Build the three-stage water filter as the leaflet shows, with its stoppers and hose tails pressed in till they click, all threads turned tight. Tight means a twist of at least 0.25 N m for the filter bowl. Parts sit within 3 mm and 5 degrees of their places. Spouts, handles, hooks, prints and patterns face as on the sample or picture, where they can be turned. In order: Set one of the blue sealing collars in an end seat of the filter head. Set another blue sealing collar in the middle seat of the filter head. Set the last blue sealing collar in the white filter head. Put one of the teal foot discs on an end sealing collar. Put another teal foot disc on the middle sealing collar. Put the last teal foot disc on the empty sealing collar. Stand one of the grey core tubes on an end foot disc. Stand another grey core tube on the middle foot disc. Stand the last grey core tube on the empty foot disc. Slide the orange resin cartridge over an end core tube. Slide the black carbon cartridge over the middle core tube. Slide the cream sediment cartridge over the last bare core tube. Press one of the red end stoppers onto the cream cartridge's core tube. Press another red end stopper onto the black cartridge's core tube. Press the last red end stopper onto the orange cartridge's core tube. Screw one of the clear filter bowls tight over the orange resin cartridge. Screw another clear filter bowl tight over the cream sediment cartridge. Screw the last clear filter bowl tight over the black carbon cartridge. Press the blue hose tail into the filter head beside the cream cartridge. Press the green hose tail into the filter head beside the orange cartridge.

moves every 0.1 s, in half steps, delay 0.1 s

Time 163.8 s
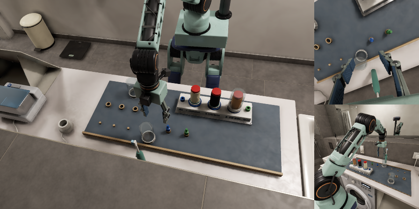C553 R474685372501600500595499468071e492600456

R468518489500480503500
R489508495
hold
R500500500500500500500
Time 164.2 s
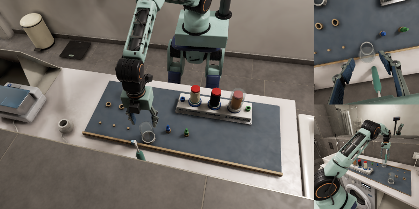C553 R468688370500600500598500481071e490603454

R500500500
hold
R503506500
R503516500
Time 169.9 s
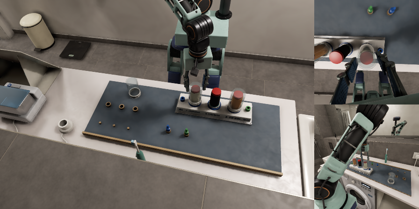C553 R521685408500600500401500512055e483586482

R500502500500610500500
R500502500500608500500
R500502500500608500500
R500502500500610500500
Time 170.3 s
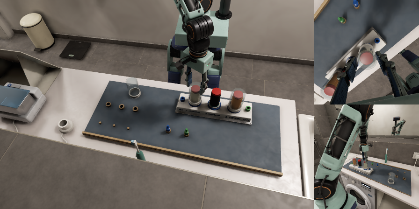C553 R521685408500600500434500575055e492580484

R500502500500608500500e537482504
R500502500500608500500
R500502500500608500500
R500502500499608498500
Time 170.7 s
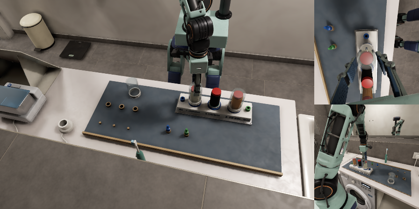C553 R521685408500600500510500599055e501576484

R500500500499610498500
R500500500500610500500
R500500500500610500500
R500500500500608500500
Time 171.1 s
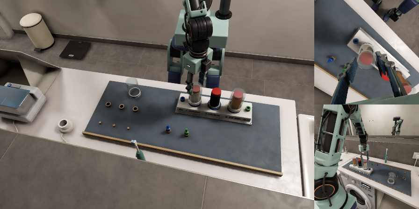C553 R521685408500600500586500550055e510573485

R500500500500608500500
R500500500499608498500e516496501
R500500500499608498500
R500500500499608498500
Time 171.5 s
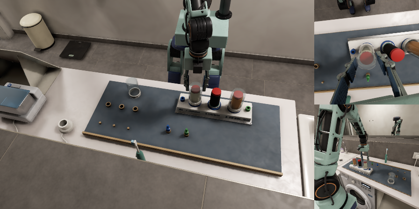C553 R521685408500600500596500471055e515572484

R500500500499608498500
R500500500499608498500
R500498500499610498500
R500498500497608500500
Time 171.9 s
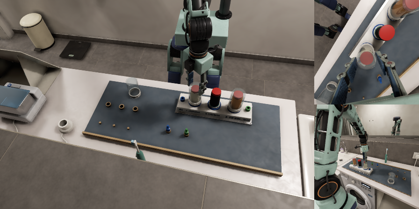C553 R521685408500600501544501410055e519571484

R500498500497610500500
R500498500497610500500
R500498500497610500500e508498504
R500498500497608500500
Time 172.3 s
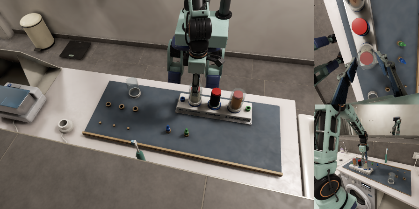C553 R521685409500600501472501404055e521571484

R500498500497608500500
R500498500497604500500
R500498500497588500500
R500498500497566500500
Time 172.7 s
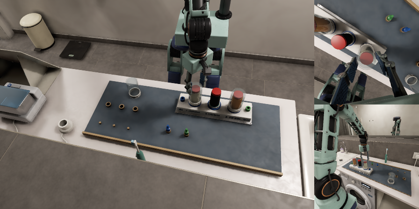C553 R521685409500600500409500459055e524571484

R500498500498536501500
hold
hold
hold
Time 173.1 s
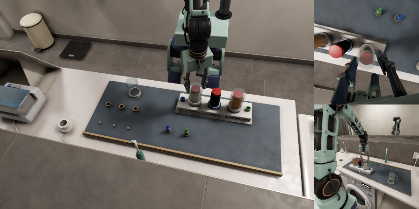C553 R521685409500600500403500474055e524571484

R500498500500500500511
R500498500500496500500
R500498500498472501500
R500500500500444503500
R501502502501418502500
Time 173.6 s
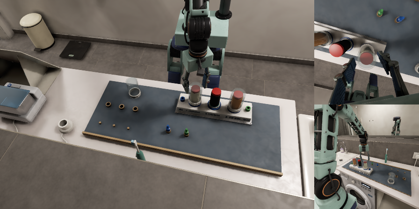C553 R521685408500600499408500460066e524570485

R500502500500398500500
R500500500500392500500
R500500500501390502500e481502501
R500500500501390502500
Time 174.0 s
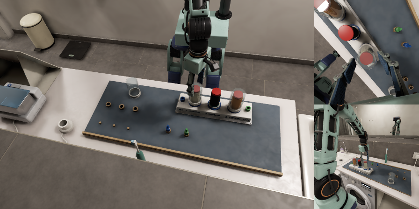C553 R521685409500600500451500413066e522571485

R498500501500392500500
R500500500500390500500
R500500500500392500500
R500500500500390500500
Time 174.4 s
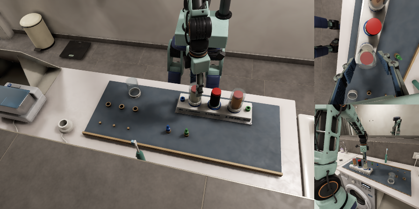C553 R521685409500600500532500405066e519571485

R500500500500390500500
R500500500501392502500e477504499
R500500500501390502500
R499500498500390500500
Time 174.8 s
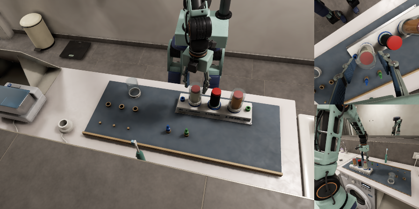C553 R521685409500600500595500469066e514572485

R500500500500390500500
R501502502500392500500
R500502500500390500500
R500500500501390502500e470508499
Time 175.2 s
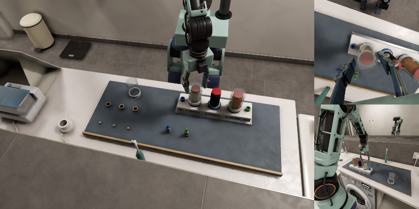C553 R521685409500600500591500540066e511572485

R498500501501390502500
R498500501500392500500
R500500500500390500500
R500500500500392500500e460514499
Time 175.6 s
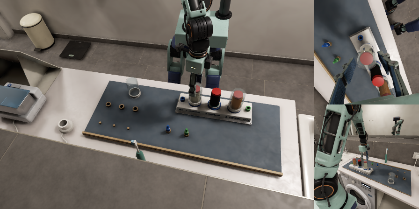C553 R521685409500600500521500598066e503575485

R500500500500392500500
R500502500500392500500
R500502500500390500500
R500500500500392500500e449528494
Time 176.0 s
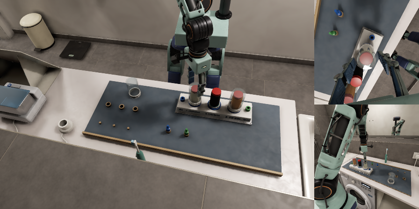C553 R521685409500600500442500581066e493579484

R500500500500392500500
R500500500500390500500
R500502500500394500500
R500502500500412500500
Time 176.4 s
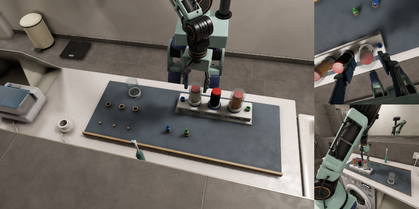C553 R521685409500600500402500522066e485584483

R500500500500436500480
R500500500500464500500
R500500500500488500500
R500500500500498500500
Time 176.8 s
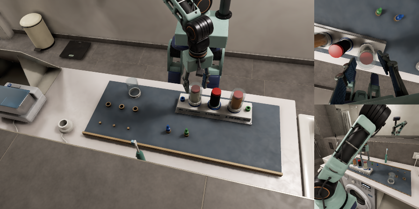C553 R521685408500600500404500471055e479590481

R500500500500504500500
R500500500500526500500
R500500500500552500500
R500500500500578500500
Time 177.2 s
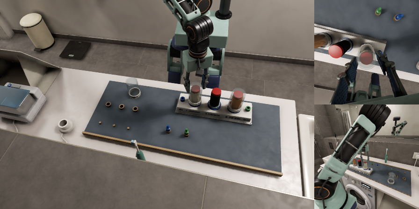C553 R521685409500600500401500484055e481587482

R500500500500596500500
R500500500500602500500e542470507
R500500500500606500500
R500500500500606500500
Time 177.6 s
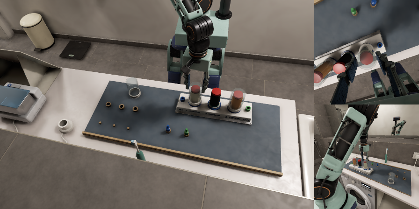C553 R521685409500600500411500545055e488582483

R500498500500604500500
R498498501500604500500
R498498501500604500500
R498498501500606500500
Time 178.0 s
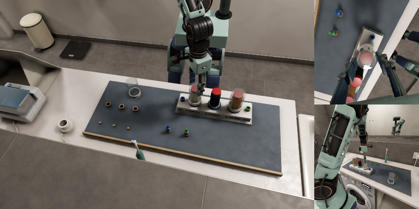C553 R521685408500600500470500595055e498577484

R498498501500604500500
R498498501500606500500e527490503
R498498501500606500500
R498498501500604500500
